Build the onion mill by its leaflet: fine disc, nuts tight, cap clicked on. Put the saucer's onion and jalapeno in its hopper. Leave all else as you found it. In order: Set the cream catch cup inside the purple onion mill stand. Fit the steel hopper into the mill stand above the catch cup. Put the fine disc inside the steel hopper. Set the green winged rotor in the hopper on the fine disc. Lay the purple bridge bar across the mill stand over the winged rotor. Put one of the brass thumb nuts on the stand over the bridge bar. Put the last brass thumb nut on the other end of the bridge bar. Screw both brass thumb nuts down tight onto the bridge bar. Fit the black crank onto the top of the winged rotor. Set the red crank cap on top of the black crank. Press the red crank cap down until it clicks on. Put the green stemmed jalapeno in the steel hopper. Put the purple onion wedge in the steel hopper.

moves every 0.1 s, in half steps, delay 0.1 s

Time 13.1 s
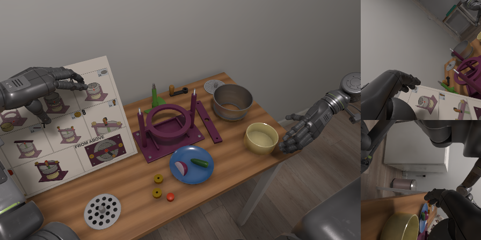C548 R586646367432569525465500406096t515477617i521617617m504618619r487618614l473612597e689583348 L434602352518587546432545442096t515512623i521394624m504394625r487393622l472396602e449609269

R478522505502498499500
R465536507
R458540511
R459540512e467534536
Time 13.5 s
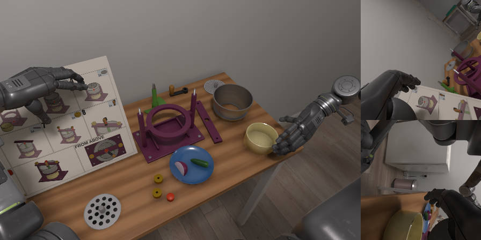C548 R581651368433570525466500406096t515477617i521617617m504618619r487618614l473612597e686587351 L434602352518587546432545442096t515512623i521394624m504394625r487393622l472396602e449609269

R465536510t500502501i500497502m500496502r500498502l499492506
R470528511t500505503i500495503m500494503r500496503l499490507
R478522507t500505503i500495503m500494503r500496503
R488514504i500495503m500495503r500495503l500496502
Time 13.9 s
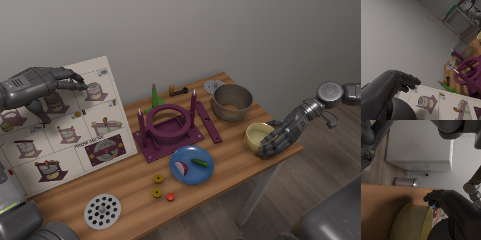C548 R574658371433570525466500406096t515480619i521613620m504613621r487615617l472604603e680594357 L434602352518587546432545442096t515512623i521394624m504394625r487393622l472396602e449610269

R496506501t500502501i500496503m500496503r500495503l500496502
Rt500506503i500495503m500495503r500495503l501500500
Ri500493503m500495502r500495502l500502499
Rt500505502i500493502m500494500r500494501l500501499
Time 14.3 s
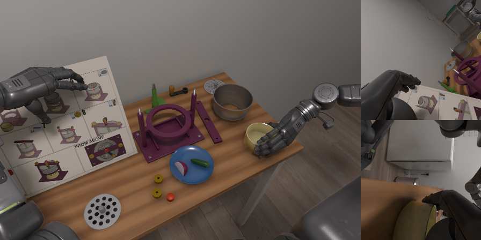C548 R573659371433570525466501406096t515485622i521608623m504607625r488609621l472601604e678595359 L434602352518587546432545442096t515512623i521394624m504394625r487393622l472396602e449610269

Rt500505502i500499500m500495500r500495501l500497502
Rt501500500i500502499m500495500r500495501l500495502
R502490499t500504501i500495501m500499500r500493500l500499501
R502478499t500512503i500490503m500497501
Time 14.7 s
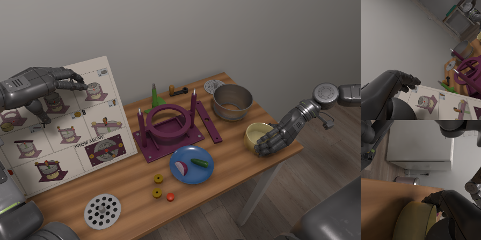C548 R573659371433570525466500406096t515487623i521605624m504603625r488603622l472597606e678595359 L434602352518587546432545442096t515512623i521394624m504394625r487393622l472396602e449610269

R502466499t499521504i500487503m500495501r500498500
R500462497t498521504m500494501r500497501
R500466497t498523504i499485502m500490500r500495501l500498501
Rr500496501l500497502
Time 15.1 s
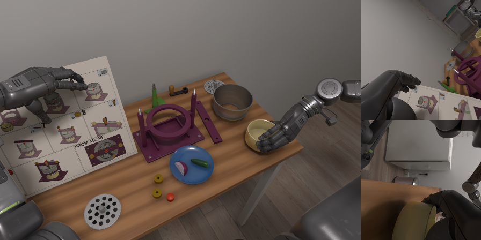C548 R573654371433570525466500406096t516491624i521602625m504603626r488602621l472598606e679594358 L434602352518587546432545442096t515512623i521394624m504394625r487393622l472396602e449610269

Rt497522504
Ri500486502
hold
R499496498
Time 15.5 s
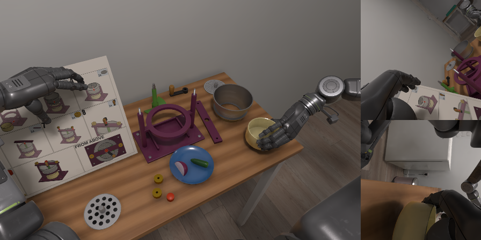C548 R573653371433570525466501406096t515489624i521601625m504603625r487602622l473593608e680593358 L434602352518587546432545442096t515512623i521394624m504394625r487393622l472396602e449610269

R489496496501502502500
R474496493
R447498488501506502500
R422496486501510502500
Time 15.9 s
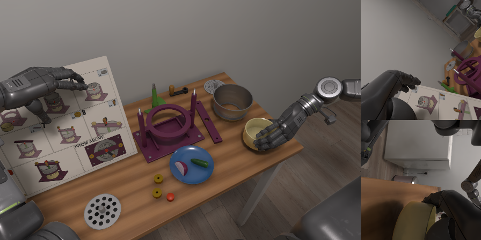C548 R570652371433569526465501406096t515489624i521601625m504603625r487602622l473593608e679594359 L434602352518587546432545442096t515512623i521394624m504394625r487393622l472396602e449610269

R400496480501512502500
R390496478502512503500e420528554
R389496476502512503500t497522504r501496501e411520555
R393496478502514503500e410514551
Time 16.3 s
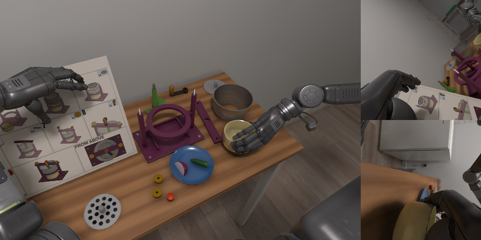C548 R551653368434568532458501409096t515490624i521601625m504603625r487602622l473593608e667600367 L433602352518587546432545442096t515512623i521394624m504394625r487393622l472396602e449610269

R407496482501512502500e413514541
R419496488501508502500e421514532 L503496498
R428496496
R429498501
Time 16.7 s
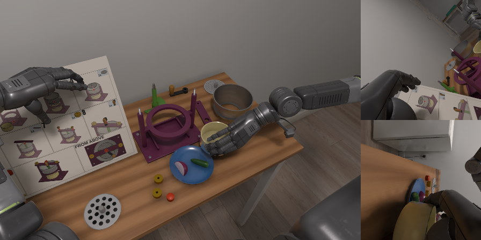C548 R533653365436568536452502412096t514489623i521601625m504603625r488603622l473593608e651602375 L433602352518587546432545442096t515512623i521394624m504394625r487393622l472396602e449610269

R430496502
R429496501
R432496495t499521504i499485502r500496501
R434496491
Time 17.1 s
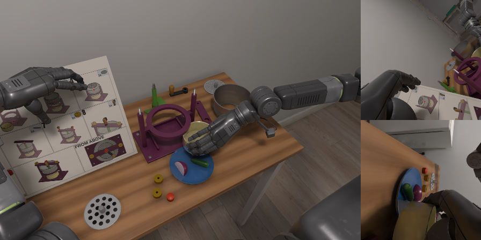C548 R519653365436568537452502412096t514489623i521601625m504603625r488603622l473593608e637606379 L433602352518587546432545442096t515512623i521394624m504394625r487393622l472396602e449610269

R438498490
R443498489
R455500492
R467498493
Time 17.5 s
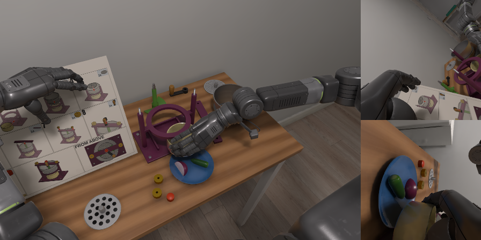C548 R507653364436568537452502412096t515490624i521601625m504603625r488602622l473593608e624608380 L433602352518587546432545442096t515512623i521394624m504394625r487393622l472396602e449610269

R482498497
hold
hold
hold
